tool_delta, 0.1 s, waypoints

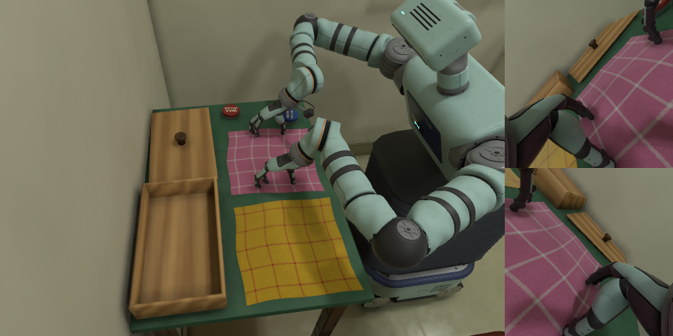R 50 712 774, -2 100 0, -100 -2 -7, 71, tips 12 -5 104, 18 72 105, 4 85 105. L 64 711 579, -2 100 0, 100 2 7, 68, tips 13 7 104, 18 -63 106, 3 -85 105. Base. Camera 723, 0 75 66, 100 0 0

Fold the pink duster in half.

R500500504501500500444t502538497i500477497m500483500 L500500505498500500465t501472502i499516496m500510500 B500500500
